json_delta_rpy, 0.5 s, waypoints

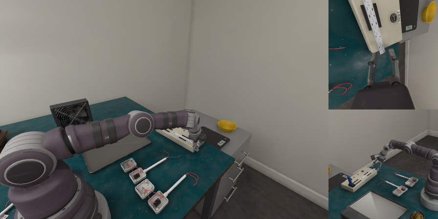R 462 -25 45, 50 10 -86, 86 10 51, 28. Camera 60 -270 419, 59 69 -43, 76 -65 0

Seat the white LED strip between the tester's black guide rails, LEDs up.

{"arm": {"position": {"x": 14.3, "y": -9.3, "z": 11.5}, "rotation": {"roll": 0.1, "pitch": -15.0, "yaw": -2.5}}}
